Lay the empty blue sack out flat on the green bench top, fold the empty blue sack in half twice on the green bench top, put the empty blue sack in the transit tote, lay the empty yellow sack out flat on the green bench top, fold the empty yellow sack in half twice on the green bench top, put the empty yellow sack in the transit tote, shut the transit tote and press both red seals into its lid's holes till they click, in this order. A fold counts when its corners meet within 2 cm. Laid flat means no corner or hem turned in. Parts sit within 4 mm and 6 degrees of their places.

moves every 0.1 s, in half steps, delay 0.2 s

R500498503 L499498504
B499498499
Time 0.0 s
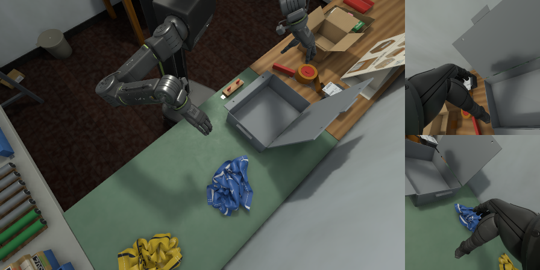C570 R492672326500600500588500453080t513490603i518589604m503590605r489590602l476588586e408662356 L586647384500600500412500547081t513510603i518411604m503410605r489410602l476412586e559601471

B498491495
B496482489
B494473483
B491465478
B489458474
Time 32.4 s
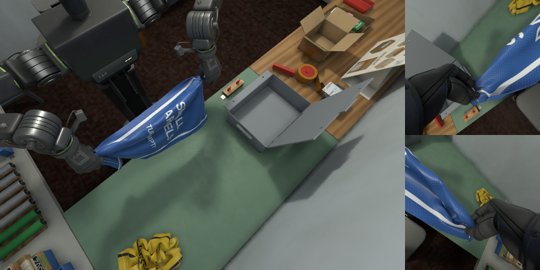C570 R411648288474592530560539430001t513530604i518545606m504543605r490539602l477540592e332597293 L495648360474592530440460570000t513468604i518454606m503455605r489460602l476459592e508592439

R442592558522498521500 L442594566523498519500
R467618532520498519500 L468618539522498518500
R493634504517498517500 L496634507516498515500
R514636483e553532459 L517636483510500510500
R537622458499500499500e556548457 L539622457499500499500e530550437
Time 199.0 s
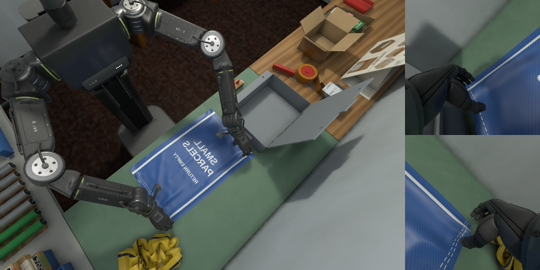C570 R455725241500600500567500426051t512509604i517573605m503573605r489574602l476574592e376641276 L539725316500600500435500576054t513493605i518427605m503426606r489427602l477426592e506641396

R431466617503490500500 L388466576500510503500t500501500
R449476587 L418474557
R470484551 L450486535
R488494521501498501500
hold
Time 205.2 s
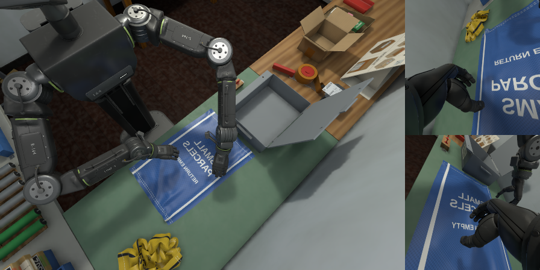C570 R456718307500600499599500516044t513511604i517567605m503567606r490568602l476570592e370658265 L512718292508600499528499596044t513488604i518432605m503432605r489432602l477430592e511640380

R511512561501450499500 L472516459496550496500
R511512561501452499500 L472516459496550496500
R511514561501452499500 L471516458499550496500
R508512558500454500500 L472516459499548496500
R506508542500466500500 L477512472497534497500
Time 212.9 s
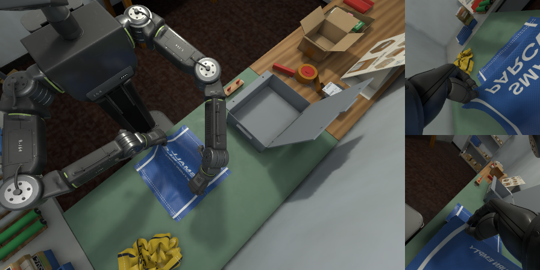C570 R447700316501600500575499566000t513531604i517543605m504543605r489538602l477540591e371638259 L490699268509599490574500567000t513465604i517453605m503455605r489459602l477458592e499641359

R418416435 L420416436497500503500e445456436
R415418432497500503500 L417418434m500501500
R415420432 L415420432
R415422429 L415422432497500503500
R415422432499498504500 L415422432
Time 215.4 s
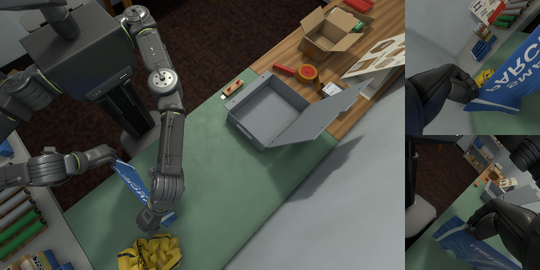C570 R414665289497600498574503567000t513531604i517543605m504543605r489539602l477540591e326624267 L457665241507599487574503567000t513466604i518454605m503455605r489459602l477458592e468625334

hold
hold
hold
hold
hold
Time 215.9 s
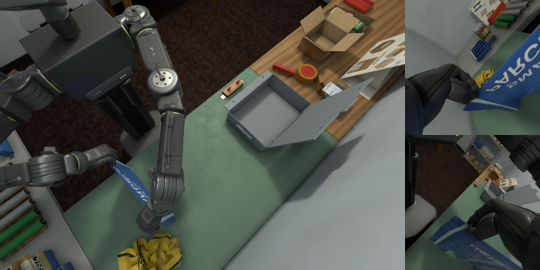C570 R414665289497600498574503567000t513531604i517543605m504543605r489539602l477540591e326624267 L457665241507599487574503567000t513466604i518454605m503455605r489459602l477458592e468625334

hold
hold
hold
hold
hold
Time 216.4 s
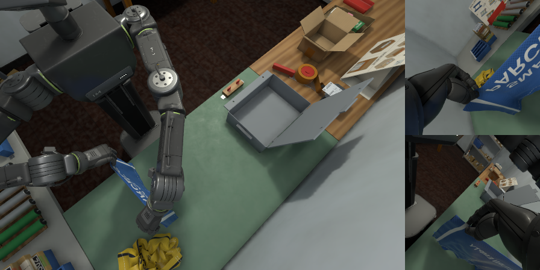C570 R414665289497600498574503567000t513531604i517543605m504543605r489539602l477540591e326624267 L457665241507599487574503567000t513466604i518454605m503455605r489459602l477458592e468625334

hold
hold
hold
hold
hold
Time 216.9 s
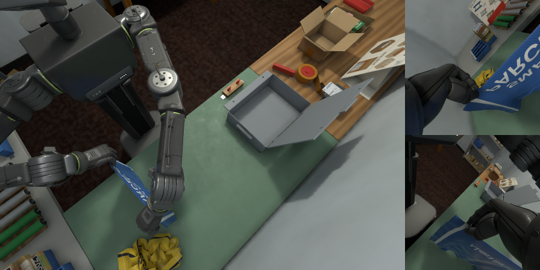C570 R414665289497600498574503567000t513531604i517543605m504543605r489539602l477540591e326624267 L457665241507599487574503567000t513466604i518454605m503455605r489459602l477458592e468625334

hold
hold
hold
hold
hold
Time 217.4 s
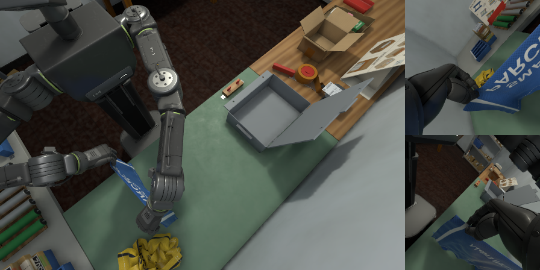C570 R414665289497600498574503567000t513531604i517543605m504543605r489539602l477540591e326624267 L457665241507599487574503567000t513466604i518454605m503455605r489459602l477458592e468625334

hold
hold
hold
hold
hold
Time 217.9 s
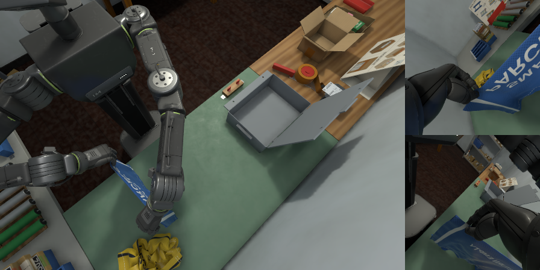C570 R414665289497600498574503567000t513531604i517543605m504543605r489539602l477540591e326624267 L457665241507599487574503567000t513466604i518454605m503455605r489459602l477458592e468625334

hold
hold
hold
hold
R526522528 L527522529
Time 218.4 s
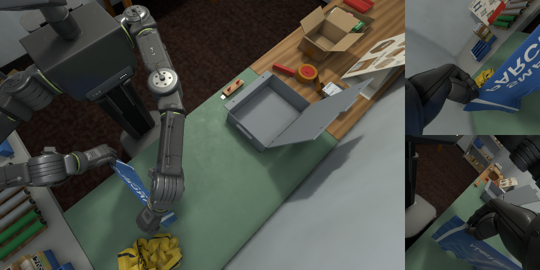C570 R414665289497600498574503567000t513531604i517543605m504543605r489539602l477540591e326624267 L457665241507599487574503567000t513466604i518454605m503455605r489459602l477458592e468625334

R555546553 L555544556499500501500e597516552
R581560578499502501500 L582560582
R595560589e625498462 L594560593499500504500t500496499
R595560594497500503500 L595562597499500504500t501495498i499503499m501502499
R592562595 L592562595499500504500t501494498i499504499
R588568590496500501500 L588570590497500506500t501493498
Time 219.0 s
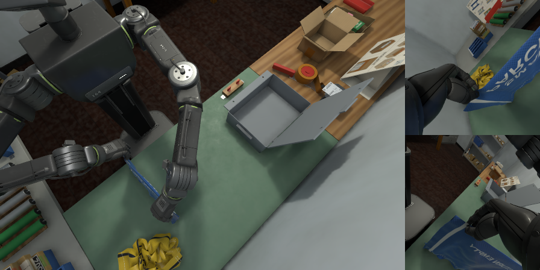C570 R424673298496600497575505566000t513531604i517543605m504543605r489538602l477540591e339625261 L467673250507599487574504567000t513466604i518454605m503455605r489459602l477458592e486627344

R586576586496500501500 L586576586497500506500t501492497i500505498m500503499e562550582
R585582585494500503500 L585584585496500507500t501491497e551556577
R584588583494500503500 L583588581494500506500t501493498e541554570
R581592581493500504500 L581592578493500507500t500496499i499503499m500501499
R576598576492500506500 L576598576493500507500t500498500i499502500m500501500
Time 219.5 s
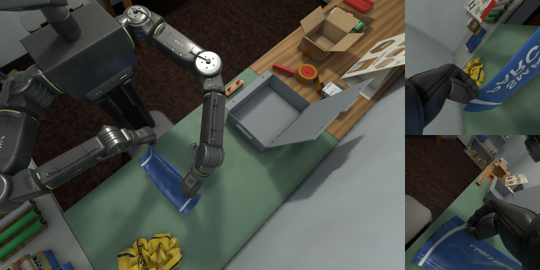C570 R440685312494600495574508566000t513531604i517543605m504543605r489538602l477540591e369628259 L483685265504599485574508567000t513465604i518454605m504456605r489459602l477458592e502636361

R573602574490500507500 L572600572492500509500
R571604571490500507500 L571604571492500509500
R571606571490500507500e607566573 L571606568492500509500t501496499i500503499m500502499r500501500l500501500
R568606568490502507500e600562580 L568606568493500510500
R565598565489500509500 L563598564490500510500
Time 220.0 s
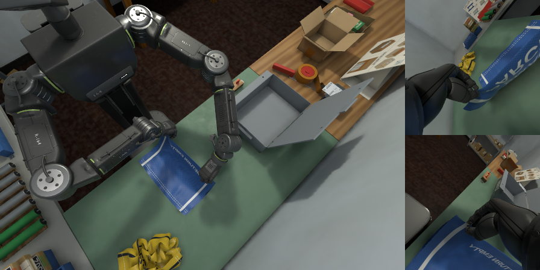C570 R458706328488599489573516566000t513531604i517543605m504543605r489538602l477540591e395639267 L501706280498598479573516566000t513466604i517453606m503455605r489459602l477458592e506649374

R559592560489500509500 L559590560489500512500
R556582557487500510500e561570589 L556582554489500512500
R550576551489500509500e547578590 L550576551489500512500
R536554538493502507500e528564569 L532554536t500495498i500504498m500502499
Re512540539 L513530521t501494498i500505498
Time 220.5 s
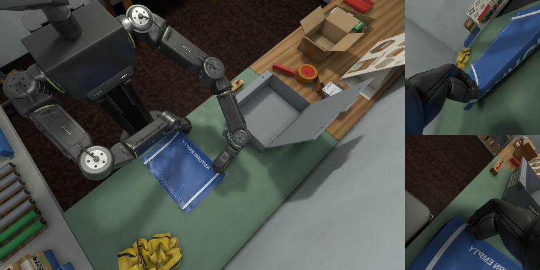C570 R470724339481597483572525565000t513531604i517543605m504543605r489538602l477540591e413650283 L513724291491596473572525565000t513465604i518453606m503455605r489460602l477459592e502662377

R504510507497500500500 Lt501493498m500503499
R499502501 Lt501494498
Lt500497499i499503499m501502499
hold
hold
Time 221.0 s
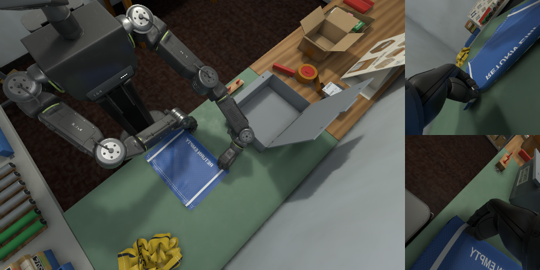C570 R475732344477595479571531563000t513531604i517543605m504543605r489538602l477540591e417658292 L519733296486594469571531563000t513465604i518453605m503456605r489460602l477459592e497666370

Lm500502499
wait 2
R499498501t500504499i500499499m500502500r499505501l498505502 L497496503t500501500i500499500m500498500r500496501l498496501
Rt500492501i500512501m499513501r499517502l497515503e497510503 Lt500512501i501489501m500489501r499485502l497486502
R500498503t499482501i500524501m499523501r499525502l499524501 L497494503t500522500i500482500m500479500r499478501l499475500
R500498503t499480501i500519500m500518500r499525500l501523499e493520504 L497494503t500522500m500483500r500480500l501477499
R504494507501500499500i500514499m500512499r501515499l502515498e496512504 L502490507501500499500i500488499m500488499r501488499
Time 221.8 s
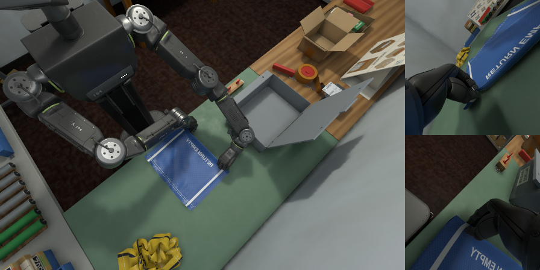C570 R476733345477595479571531564000t513531604i518544605m504545605r489541603l476542592e417659292 L519733296486594470571531563000t513466604i517453605m503455605r489458602l476457593e497665370

R509490511504500496500t500493500m500506499r501507498l502507499e501504504 L507486513504500496500t500506500m500494500r501492499l502493499
R510466513511500488500l501504499e497488489 L510462515510500490500t500502500m500496500r501495499l501497499
R510438513518502481500m500502500 L510436515517500480500
R500418497521506476500 L502416513521494478500
R485416478521514476500 L490414507524488478500r500499500e555428564
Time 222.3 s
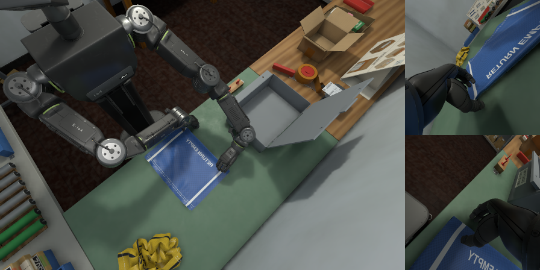C570 R477731346479596481571528564043t512511605i518567605m503567605r489568602l477568592e417660293 L520731298488595471572528564043t512489605i518433605m503433606r489434602l477431592e499664373

R474432455515526479500 L483432506520476486500e543436553
R466454440510536484500 L479456505517464494500
R461474429505544489500 L477478506511458500500
R459486424506548491500 L478488509510454501500
R456492422504550493500 L478492509509454503500
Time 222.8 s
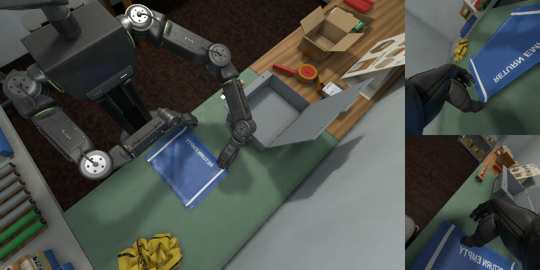C570 R476717342493600494581510558044t512511605i518567605m503568605r489568602l477570592e407657281 L520717299503599485567509574044t512489604i518433605m503432606r490432602l477430592e510652386

R456494419504552493500 L476494508509452503500
R459494419503552494500 L475494509509452503500
R459496419503552494500e423512470 L472496509509452503500e511450503
R465498421503550494500e430510477 L469498515509452503500
R468502424501550496500e436512483 L466500518507452504500
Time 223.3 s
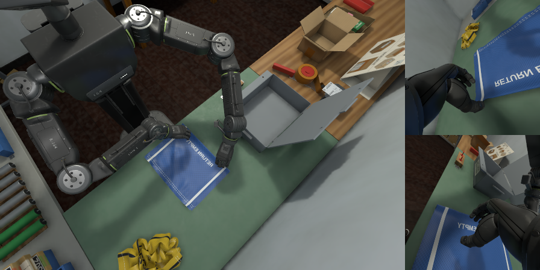C570 R468715327497600499596503527044t512511605i518567605m503568605r489568602l477570592e390661272 L517716301506600493540504592044t512489604i518433605m503432606r490432602l477430592e513645393

R472504428500550497500e446514490 L464502520504450504500
R478508434500550497500e457514495 L462504522501450504500
R482510438499548499500 L459506522499450504500
R485510441499548499500 L459508522499448504500
R486510439499548501500 L458510523499448504500
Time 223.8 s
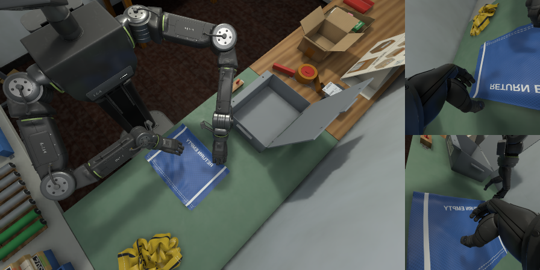C570 R462716312500600500600500493044t512511605i518567605m503568605r489568602l477570592e378663268 L511716305505600500507500600044t512489604i518433605m503432606r490432602l477430592e515636393

R486512439499550501500 L459510525497448503500
R488514438500550500500 L458510526499448501500
R489514439500550500500 L458508526499448501500
R489514439499548499500 L458508526499448501500
R489514439497548500500 L457510528497448503500
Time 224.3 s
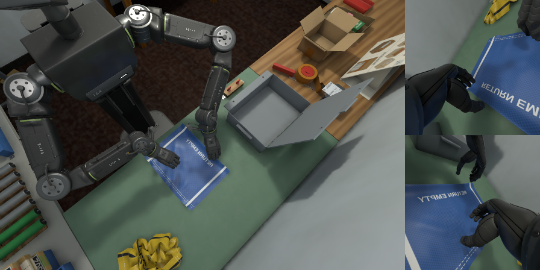C570 R459718300500600501592500460044t512511605i518567605m503568605r489568602l477570592e373666269 L503719310502600501473500596044t512489604i518433605m503432606r490432602l477430592e514644399

R488514438497548500500e496508504 L455512526497448503500
R489514439500548500500e500506503 L455512526499450501500
R491510455500538500500 L466508520499462501500
R492506473 L479504513
hold
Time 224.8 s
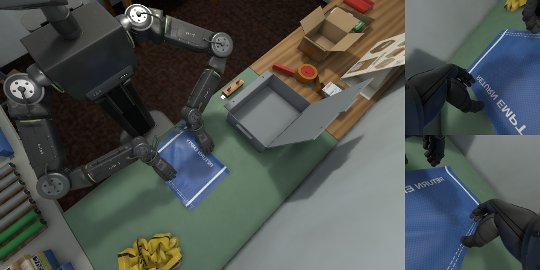C570 R457721287500600500574500432044t512511605i518567605m503568605r489568602l477570592e371668270 L495721315501600500441501581044t512489604i518433605m503432606r490432602l477430592e512652399

hold
hold
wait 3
R497498500 L497500497
L496500496
hold
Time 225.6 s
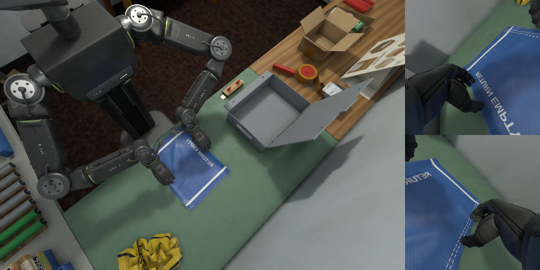C570 R456722284500600500567500425044t512511605i518567605m503568605r489568602l477570592e371669270 L492721316500600500433500575044t512489604i518433605m503432606r490432602l477430592e512654398

hold
hold
hold
R504530499499496499500t500498500i500502500m500502500r500502500l500502500 L497530500500496500500t500502500i500498500m500498500r500498500l500498500
R511560497499494499500 L496558499499494499500e487528482
R511572497499494499500 L496572499499492499500
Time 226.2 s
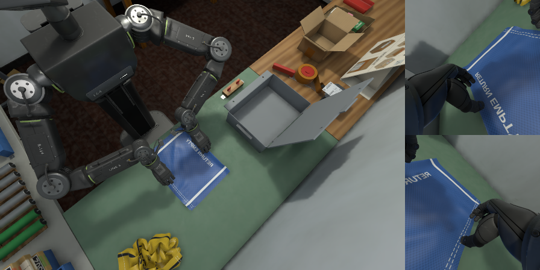C570 R456722284500600500567500425044t512511605i518568605m503568605r489568602l477570592e371669270 L492722316500600500433500575044t512489604i518432605m503432606r490432602l477430592e511654397

R508564497499496499500 L496564499
R503552500 L496552501
R499542501499498499500 L497542503
R497528503 L497528503
hold
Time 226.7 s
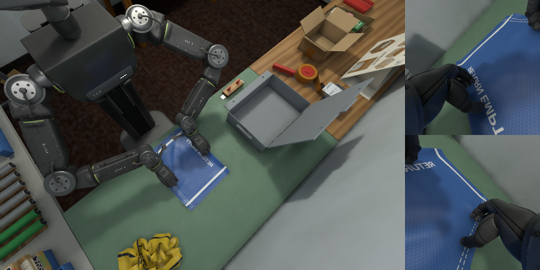C570 R458734283501600499569499428048t512509605i518569605m503570605r489570602l477572592e372673273 L491734315501600499431501572048t512491604i518431605m503430606r490430602l477428592e509660394

hold
hold
Rt500503500i500497500m500497500r500497500l500497500 Lt500497500i500503500m500503500r500503500l500504500
Rt500509500i500491500m500492500r500492500l500491500 Lt500491500i500509500m500508500r500508500l500509500
Rt500512500i500488500m500488500r500488500l500487500 Lt500487500i500512500m500512500r500512500l500513500
Ri500488500m500488500r500488500l500488500 Li500512500m500512500r500512500l500512500
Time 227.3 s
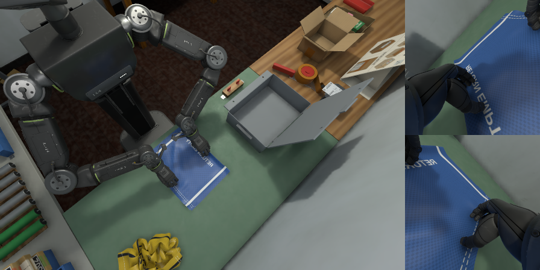C570 R458736283501600499569499428047t512509604i518569605m503570605r489570602l477571592e372674274 L491736315501600499431501572048t512491604i518431605m503430605r490430602l477429592e508662394

Rt501508500i500489500m500489500r500489500 Lt501489500i500511500m500512500r500511500l500505500
Rt501507499i500497499m500499500r500496500 Lt501495500i500505500m500505500r500505500l500505500
Rt502522495i500491497m500497499r500497500l500497500 Lt501502500i500504500m500505500r500504500
Rt504534489i499485495m500494498r500497500l500496500 Lt502487497i500506498m500503499r500505500l500507500
Rt504533488i499485495m501492497 L500508500500500497500t503475493i499512496m500506498
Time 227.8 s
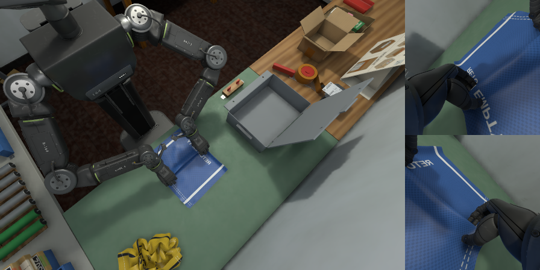C570 R458735283501600499569499428029t512514605i518555606m503556605r489554602l477557592e372674274 L491735316500600499431501572025t512483605i518445605m503445605r490446602l477443592e508661394

R500506500499500499500i499488496m501492498r500496500l500496500 Lt504466487i499516493m500508496
Rt502517492i500489496m500493499r500496500l500496500 Lt503473489i499513495m500508497r500503500l500503500
R499504501499500499500i500488496m500493499 L499504504499500499500i500511496r500503500l500503500
Rm500493499r501496500l501497500 Lt501483492
Rt501514494i500488496r501496500l501497500 Lt501485493i500511496m501504499r500504500l500503500
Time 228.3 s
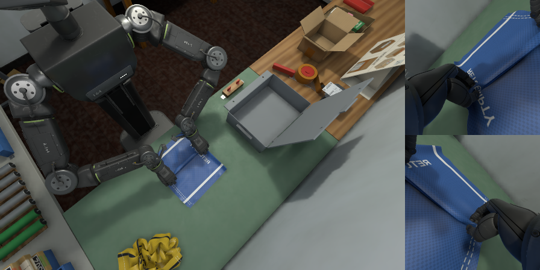C570 R458736283501600499569498428001t514535600i517547603m504551603r489550602l476551592e372674274 L491736315501600499431502572001t515467601i517454603m503452603r490451602l477450592e508662394

Rt500511496i500490497m500496499l500496500 Lt500489496i499509498m501504500r500504500l500503500
Rt500506499i500493499m500497500r500497499 Lt499494499i499507499m500502501l500503500
Rt499503500i499495499m500498500 Lt499497500i500505500r500504499
Rt499500500i500496499r500497500l500498500 Lt499498500r500504499l500503500
Rt499500500i500497499m500499500r500497500 Lt498499500i500503499r500504499
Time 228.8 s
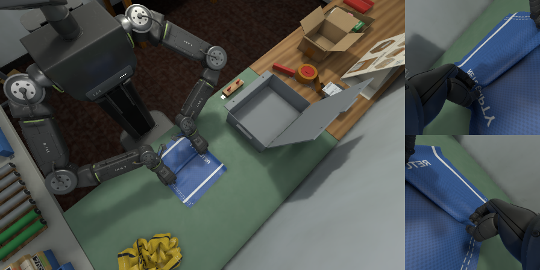C570 R458736283502600498569497428001t515535601i518547604m504548604r490546603l477547592e372674274 L491736315502600498431503572000t515467602i517454604m504454604r489454603l476454592e508662394

Rt499498501i500498500 Lt498500500i500502499
Rt498498501 Lt498501501i500501500m500500501
R496506501t498501501i500497500 L499504504t498498500i500503500
R496502501t499505499i500496499m500499500 L499500504t499494499i500505499m500501500
R496500501m500498500 L499498504t499493498m500502499r500503499l501501500
R496498501t499506498i500495498r500499500l500499500 L500496503i500506498l501502500
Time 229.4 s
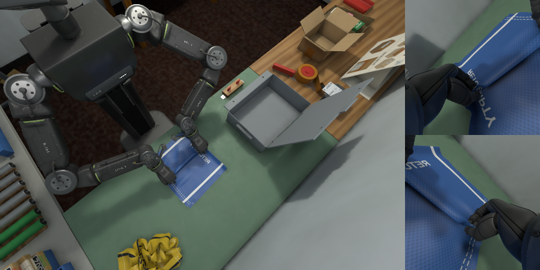C570 R458736283502600498569497428002t515532603i517546605m503547604r489543602l476544592e372674274 L491736315502600498431503572001t515469603i517455605m503455605r489458603l476458592e508662394

R496496501 Lt499492497m500503499
Rm500498499 L499496501r501502500l500501500
Ri499494498
Rt499507498r500499499l500499500
hold
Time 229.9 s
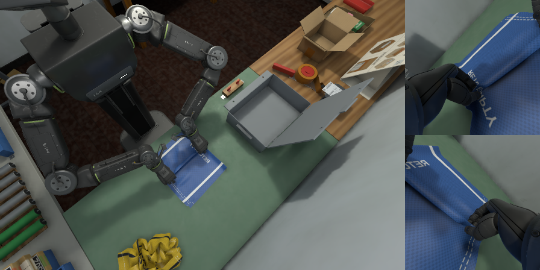C570 R458735283502600498569498428001t515532603i518545605m503547604r489542603l476543592e371674274 L491735315502600498431502572001t515469604i518456605m503456604r489459603l477459592e508662395

Rm500498500
Rr500499500
hold
Rm500497499r500498500
hold
R499490501l501499500 L500490503501500501500
R494450506506502506500e505476483 L499450504506502506500e514468503
R492408509512504511500e509452470 L497406506512504511500e524442504
R486374512516504515500t499508497e519418454 L492374509516504515500e530422507
R482362519519504518500e530380443 L486360514519506518500e528414505
